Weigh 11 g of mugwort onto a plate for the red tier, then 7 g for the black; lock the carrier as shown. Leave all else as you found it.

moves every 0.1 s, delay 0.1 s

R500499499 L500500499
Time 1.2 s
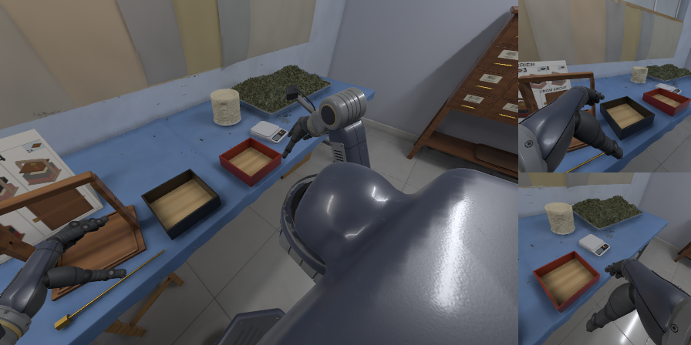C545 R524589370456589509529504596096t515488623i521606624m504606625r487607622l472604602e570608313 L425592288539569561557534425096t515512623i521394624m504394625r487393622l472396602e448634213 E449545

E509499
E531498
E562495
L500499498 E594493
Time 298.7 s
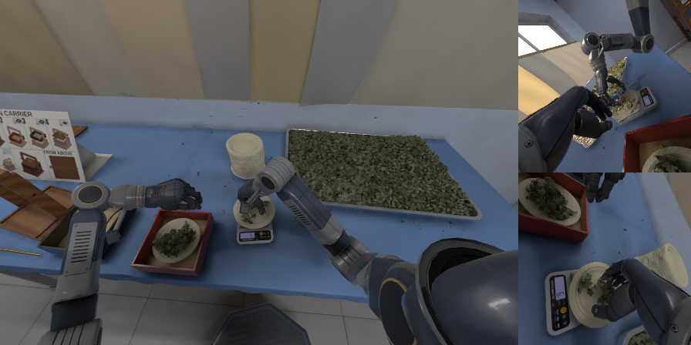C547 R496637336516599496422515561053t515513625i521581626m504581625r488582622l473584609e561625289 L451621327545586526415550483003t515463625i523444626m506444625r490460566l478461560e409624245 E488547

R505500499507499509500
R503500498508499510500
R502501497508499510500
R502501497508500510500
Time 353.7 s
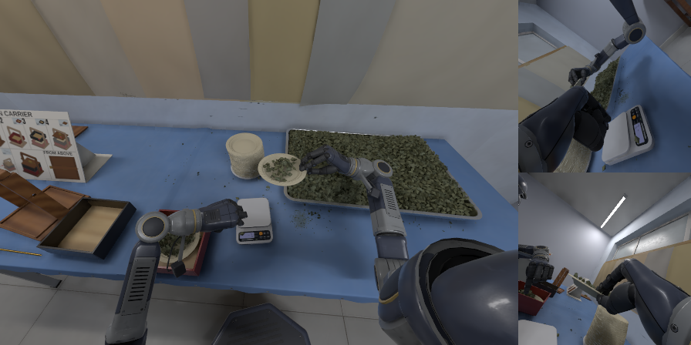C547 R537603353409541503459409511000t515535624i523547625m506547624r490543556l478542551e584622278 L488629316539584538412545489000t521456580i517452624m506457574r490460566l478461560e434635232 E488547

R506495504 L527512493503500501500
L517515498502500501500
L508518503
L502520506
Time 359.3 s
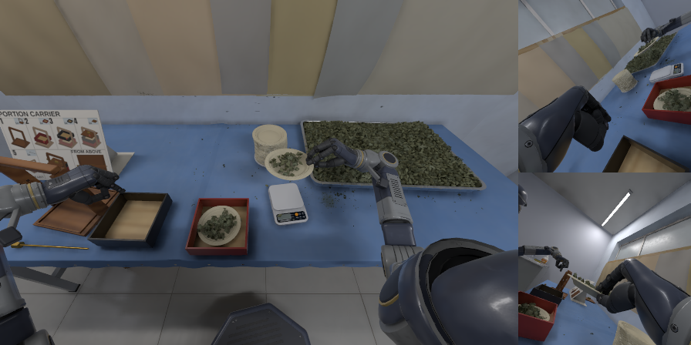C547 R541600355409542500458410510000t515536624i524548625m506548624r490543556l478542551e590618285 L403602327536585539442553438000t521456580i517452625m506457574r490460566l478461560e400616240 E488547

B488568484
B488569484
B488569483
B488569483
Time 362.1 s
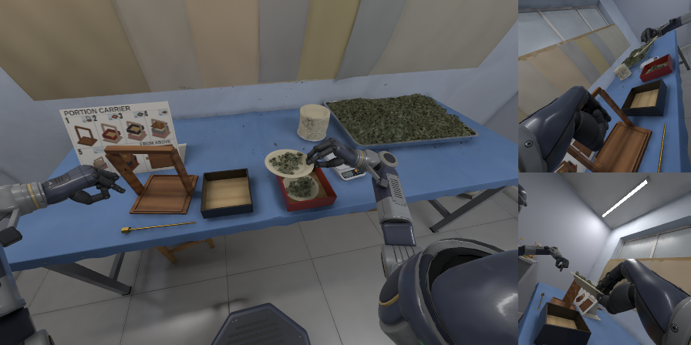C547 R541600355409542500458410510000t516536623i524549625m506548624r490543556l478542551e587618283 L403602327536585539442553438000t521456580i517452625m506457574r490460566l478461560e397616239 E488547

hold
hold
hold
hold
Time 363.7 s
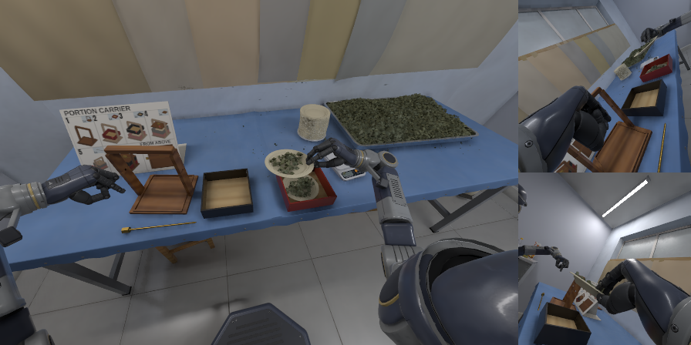C547 R541600355409542500458410510000t516536623i524549625m506548624r490543556l478542551e587618283 L403602327536585539442553438000t521456580i517452625m506457574r490460566l478461560e397616239 E488547

hold
hold
hold
hold
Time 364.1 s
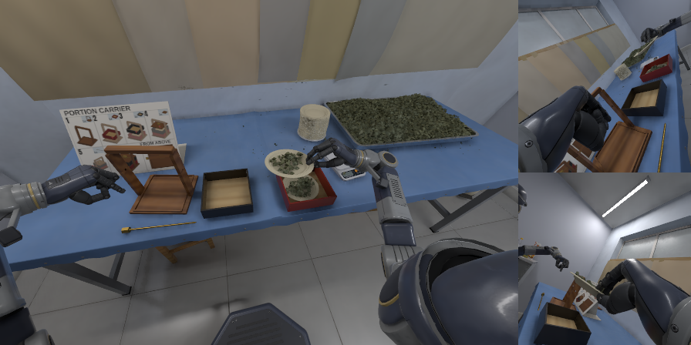C547 R541600355409542500458410510000t516536623i524549625m506548624r490543556l478542551e587618283 L403602327536585539442553438000t521456580i517452625m506457574r490460566l478461560e397616239 E488547

hold
hold
hold
hold
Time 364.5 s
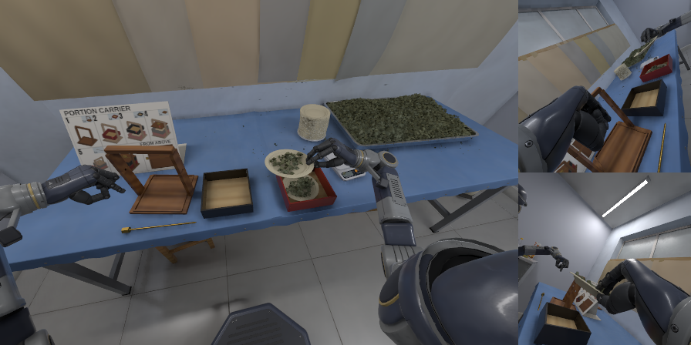C547 R541600355409542500458410510000t516536623i524549625m506548624r490543556l478542551e587618283 L403602327536585539442553438000t521456580i517452625m506457574r490460566l478461560e397616239 E488547

hold
hold
hold
hold
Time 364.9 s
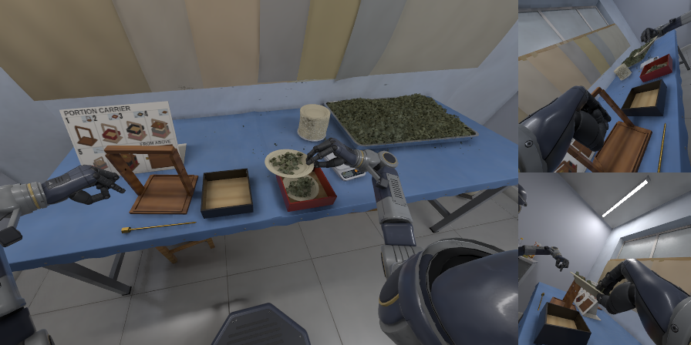C547 R541600355409542500458410510000t516536623i524549625m506548624r490543556l478542551e587618283 L403602327536585539442553438000t521456580i517452625m506457574r490460566l478461560e397616239 E488547

hold
hold
hold
hold
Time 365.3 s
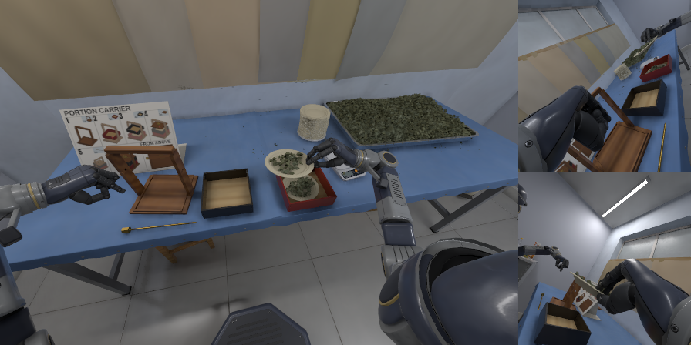C547 R541600355409542500458410510000t516536623i524549625m506548624r490543556l478542551e587618283 L403602327536585539442553438000t521456580i517452625m506457574r490460566l478461560e397616239 E488547

hold
hold
hold
hold
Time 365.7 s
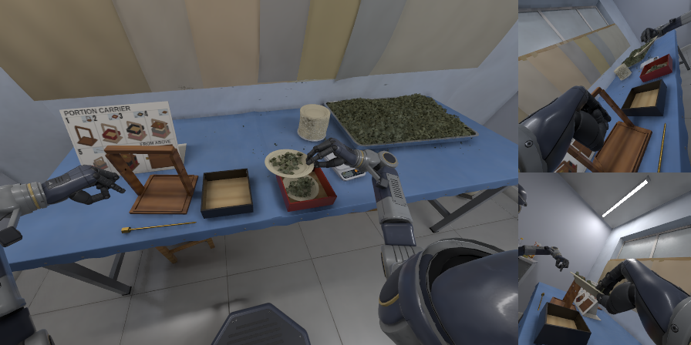C547 R541600355409542500458410510000t516536623i524549625m506548624r490543556l478542551e587618283 L403602327536585539442553438000t521456580i517452625m506457574r490460566l478461560e397616239 E488547

hold
hold
hold
hold
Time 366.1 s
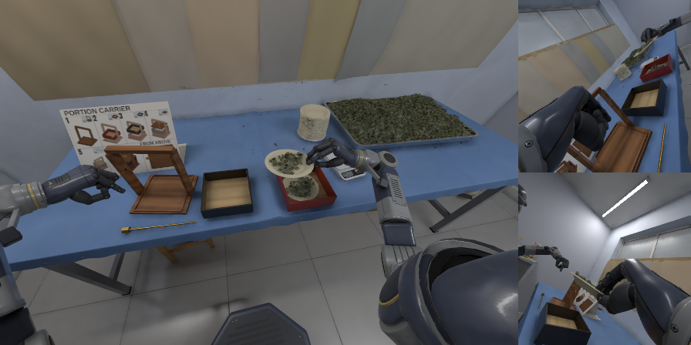C547 R541600355409542500458410510000t516536623i524549625m506548624r490543556l478542551e587618283 L403602327536585539442553438000t521456580i517452625m506457574r490460566l478461560e397616239 E488547

Rt501510497i498495498
hold
hold
hold
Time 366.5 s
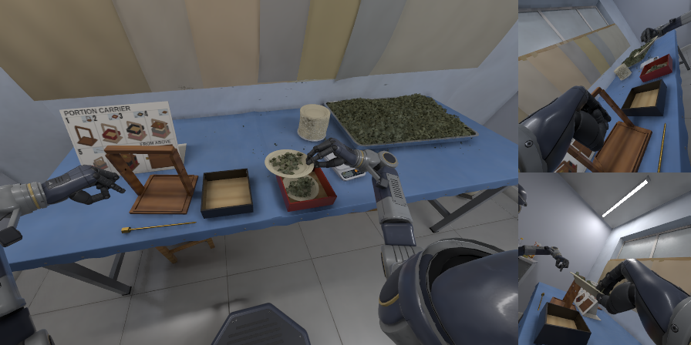C547 R541600355409542500458410510000t516536623i524549625m506548624r490543556l478542551e587618283 L403602327536585539442553438000t521456580i517452625m506457574r490460566l478461560e397616239 E488547

hold
hold
hold
hold
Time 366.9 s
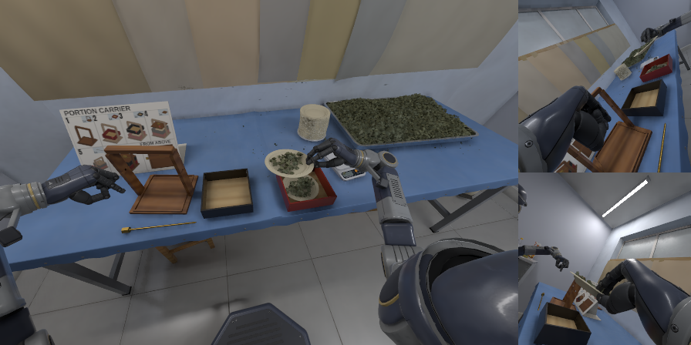C547 R541600355409542500458410510000t516536623i524549625m506548624r490543556l478542551e587618283 L403602327536585539442553438000t521456580i517452625m506457574r490460566l478461560e397616239 E488547

hold
hold
hold
hold
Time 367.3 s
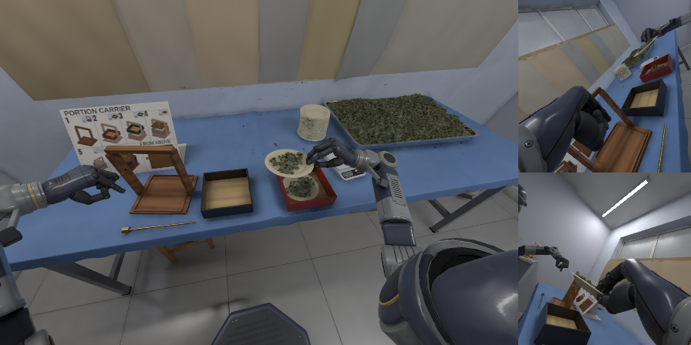C547 R541600355409542500458410510000t516536623i524549625m506548624r490543556l478542551e587618283 L403602327536585539442553438000t521456580i517452625m506457574r490460566l478461560e397616239 E488547

hold
hold
hold
hold
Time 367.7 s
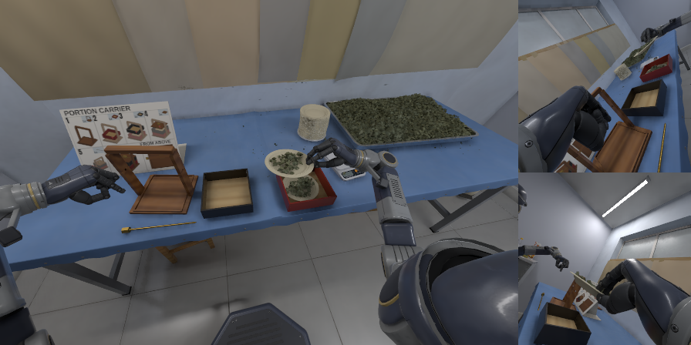C547 R541600355409542500458410510000t516536623i524549625m506548624r490543556l478542551e587618283 L403602327536585539442553438000t521456580i517452625m506457574r490460566l478461560e397616239 E488547

hold
hold
hold
hold
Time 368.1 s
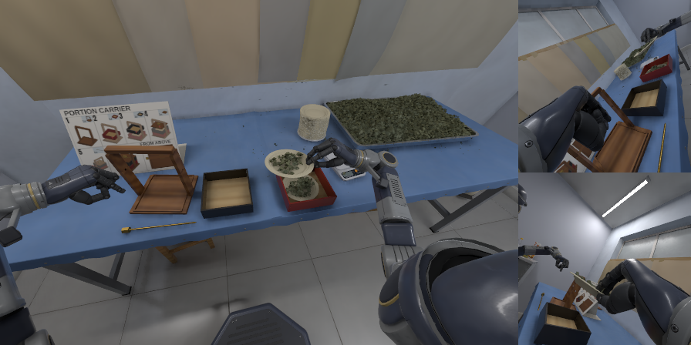C547 R541600355409542500458410510000t516536623i524549625m506548624r490543556l478542551e587618283 L403602327536585539442553438000t521456580i517452625m506457574r490460566l478461560e397616239 E488547

hold
hold
hold
hold
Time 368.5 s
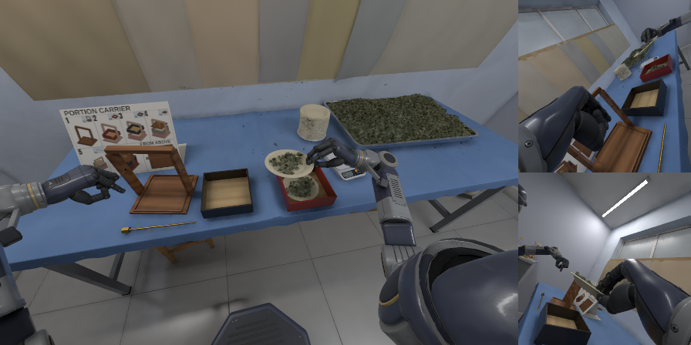C547 R541600355409542500458410510000t516536623i524549625m506548624r490543556l478542551e587618283 L403602327536585539442553438000t521456580i517452625m506457574r490460566l478461560e397616239 E488547

hold
hold
hold
hold
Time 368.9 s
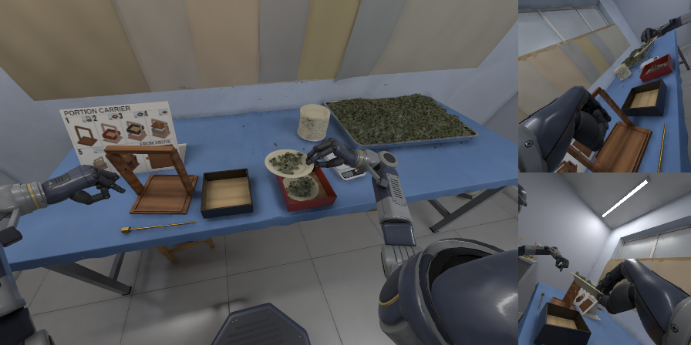C547 R541600355409542500458410510000t516536623i524549625m506548624r490543556l478542551e587618283 L403602327536585539442553438000t521456580i517452625m506457574r490460566l478461560e397616239 E488547

hold
hold
hold
hold
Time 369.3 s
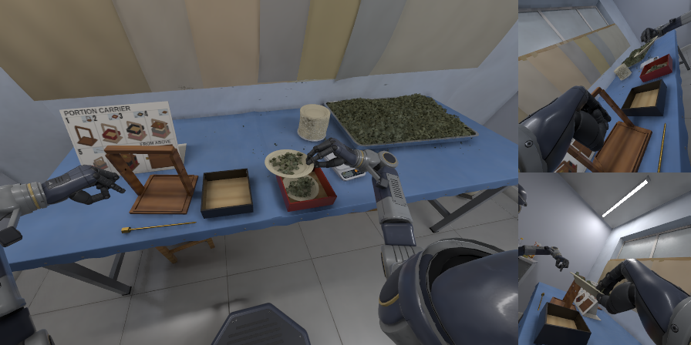C547 R541600355409542500458410510000t516536623i524549625m506548624r490543556l478542551e587618283 L403602327536585539442553438000t521456580i517452625m506457574r490460566l478461560e397616239 E488547

hold
hold
hold
hold
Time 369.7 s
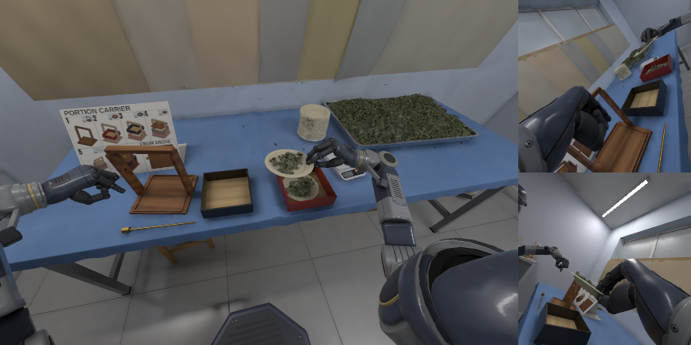C547 R541600355409542500458410510000t516536623i524549625m506548624r490543556l478542551e587618283 L403602327536585539442553438000t521456580i517452625m506457574r490460566l478461560e397616239 E488547

hold
hold
hold
hold
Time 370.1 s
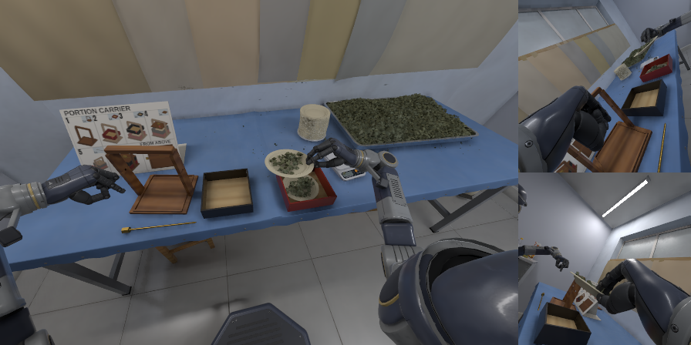C547 R541600355409542500458410510000t516536623i524549625m506548624r490543556l478542551e587618283 L403602327536585539442553438000t521456580i517452625m506457574r490460566l478461560e397616239 E488547

hold
hold
hold
hold
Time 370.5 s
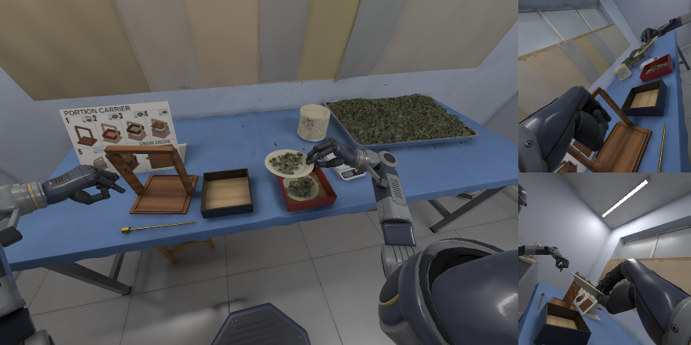C547 R541600355409542500458410510000t516536623i524549625m506548624r490543556l478542551e587618283 L403602327536585539442553438000t521456580i517452625m506457574r490460566l478461560e397616239 E488547

hold
hold
hold
hold
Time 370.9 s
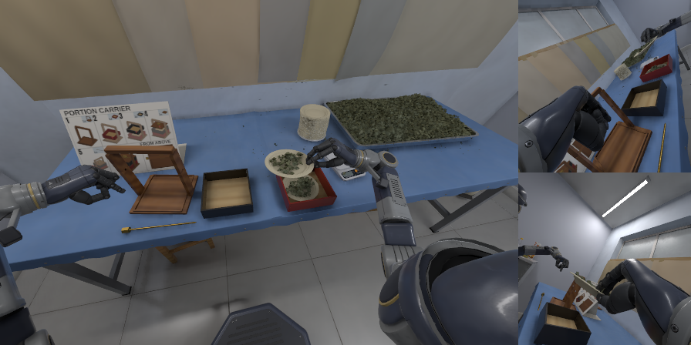C547 R541600355409542500458410510000t516536623i524549625m506548624r490543556l478542551e587618283 L403602327536585539442553438000t521456580i517452625m506457574r490460566l478461560e397616239 E488547

hold
hold
hold
hold
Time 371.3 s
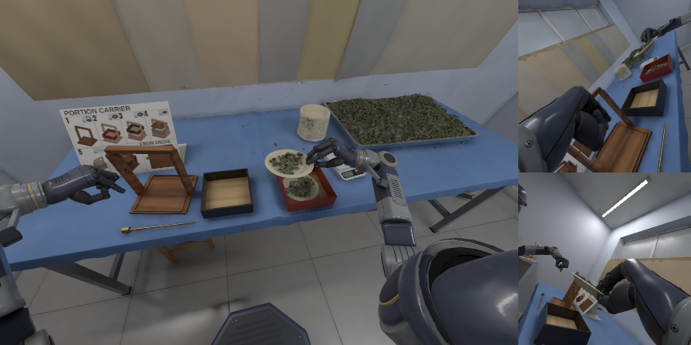C547 R541600355409542500458410510000t516536623i524549625m506548624r490543556l478542551e587618283 L403602327536585539442553438000t521456580i517452625m506457574r490460566l478461560e397616239 E488547

hold
hold
hold
Rt500510497
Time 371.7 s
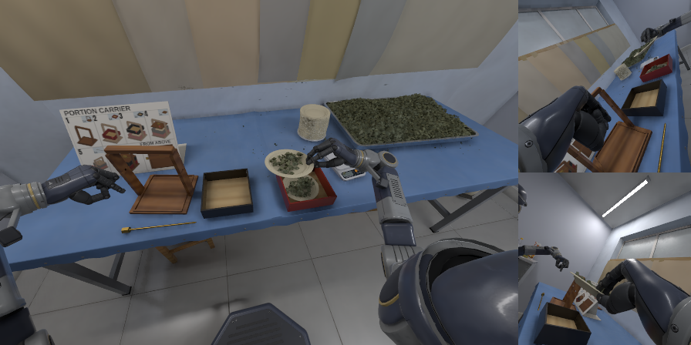C547 R541600355409542500458410510000t516536623i524549625m506548624r490543556l478542551e587618283 L403602327536585539442553438000t521456580i517452625m506457574r490460566l478461560e397616239 E488547

hold
hold
hold
hold
